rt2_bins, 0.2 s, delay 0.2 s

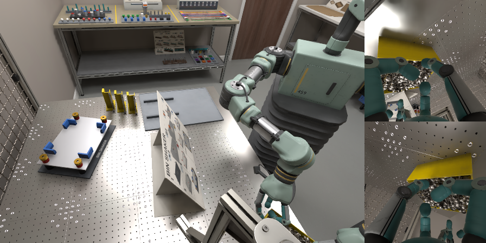R 670 -91 113, 44 -5 -89, -24 95 -17, 9, tips 0 0 147, 16 9 108, -16 10 108. L 735 94 112, 37 -24 -90, 79 60 17, 9, tips 0 0 146, 16 -10 108, -16 -10 108. Base. Camera 1032 -255 767, -68 -26 -69, -41 91 6

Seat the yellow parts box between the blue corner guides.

0 128 128 128 128 128 128 238 128 128 128 128 128 128 128 128 128 128 128 128 128 128 128 237 128 128 128 128 128 128 128 128 128 128 128 128
